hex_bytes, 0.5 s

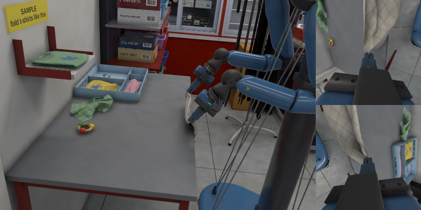R 195 522 1276, -60 79 -13, -80 -59 11, 2. L 172 521 976, -53 84 14, 79 54 -29, 2. Base. Camera 1443, 3 43 90, 100 -7 0

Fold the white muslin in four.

8309D6A8E8E07B2898FFF6F86A19FD64B8958A4FFF800800800
